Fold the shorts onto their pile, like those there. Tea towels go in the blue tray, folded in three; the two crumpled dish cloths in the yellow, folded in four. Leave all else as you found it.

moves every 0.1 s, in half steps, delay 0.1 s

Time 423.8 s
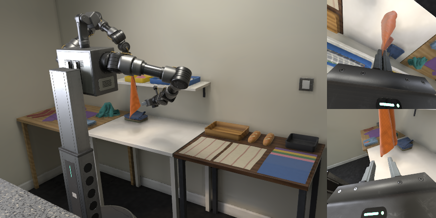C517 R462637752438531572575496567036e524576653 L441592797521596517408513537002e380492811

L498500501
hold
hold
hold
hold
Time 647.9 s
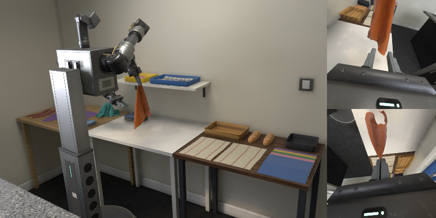C517 R455610778534593484544500590002e464509751 L422653797574539446441500419032e315594840

hold
hold
hold
hold
hold
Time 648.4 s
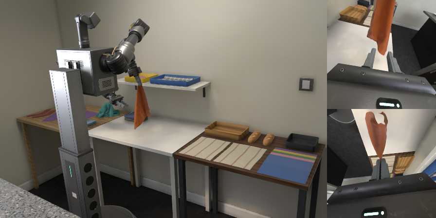C517 R455610778534593484544500590002e464509751 L422653797574539446441500419032e315594840

hold
hold
hold
L510502497500492500497
L521504494499482498500
L533506490498470496500e501532484
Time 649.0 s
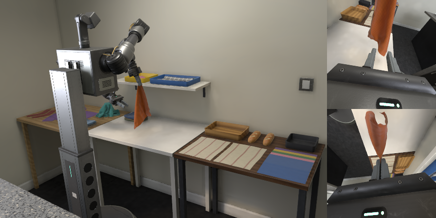C517 R455610778534593484544500590002e464509751 L423653796576539448444500417029e315594840

L539508489500464496500
L541510488499460494500
L539510489497460495500
L532508493498466496500
L526506494499474498500
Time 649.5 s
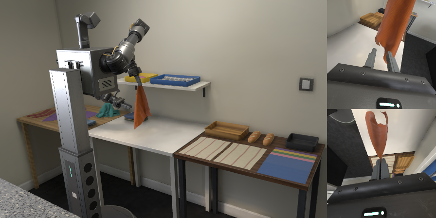C517 R455610778534593484544500590002e464509751 L433655794590535473471500404029e315605834

L514502497499484498500
L505502497
hold
hold
R500500500
L504500498501498497497
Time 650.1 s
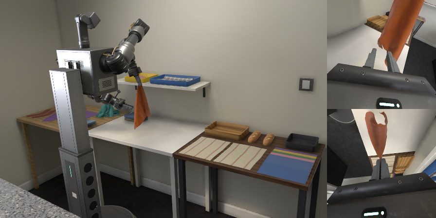C517 R455610778534593484544500590002e464509751 L435656793592534481480500402029e316611830

L510500497500492496500
L516502496500486491500
L521504496499482489500
L521504496499482489500
L522504495498484492500
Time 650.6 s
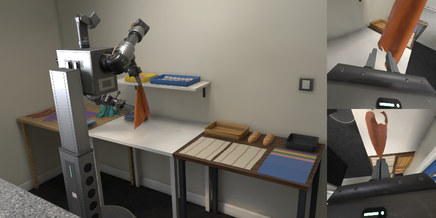C517 R455610778534593484544500590002e464509751 L438656793595530489488500401026e317616826

L522506495500488496500
L524506495501494497500
L525504496
L526506498e527502500
L524506499
